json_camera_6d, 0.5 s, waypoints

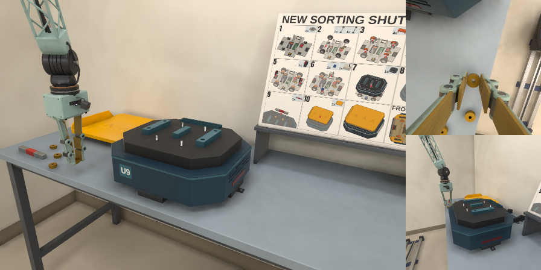R -471 79 1028, -2 94 35, -39 32 -87, 28. Base. Camera 510, 3 -94 -34
{"arm": {"position": [-0.471, 0.079, 1.028], "rotation": [0.922, 0.158, -0.354, -0.387, 0.317, -0.866], "gripper": 0.028}, "base": [0.000, 0.000, 0.000]}

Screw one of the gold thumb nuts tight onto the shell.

{"arm": {"position": [-0.354, -0.017, 0.976], "rotation": [0.984, -0.038, 0.177, 0.179, 0.344, -0.922], "gripper": 0.016}, "base": [0.000, 0.000, 0.000]}
